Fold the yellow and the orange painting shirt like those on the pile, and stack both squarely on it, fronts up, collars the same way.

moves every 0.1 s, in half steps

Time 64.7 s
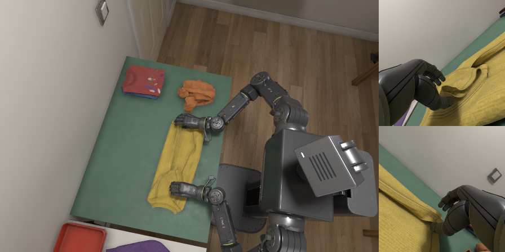C570 R504778349442581511421441515034t513516605i518563605m504563605r489563602l477565591e602733388 L502777272444582511581557484035t513485604i518437605m503438605r489437602l476436592e567757190

R516496496498500491500 L519498497
R517496495498500491500 L520496495e523504498
R520496495499500490500 L524496494500500497500e530506500
R522496494499500490500 L524496494e533508500
R523494495499500490500 L524496494
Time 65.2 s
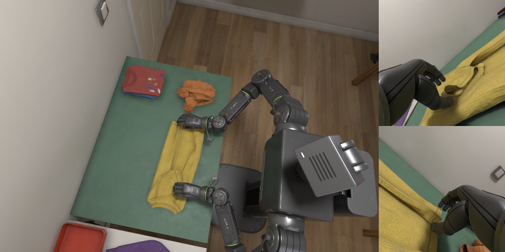C570 R508777348447584510417446516034t513516605i518563605m503563605r490563602l477565592e603731390 L506777271445583511581556484034t513485604i517437605m503438605r489437602l477436592e572758189

R521494497499500490500 L522494494499500499500
R520494495499500490500 L520494495500500497500
R519492494499500490500 L516492496499500496500e518504502
R517488495498500489500 L513490496499500496500e522506507
R519480497496500487500 L511486498497500494500e522508509
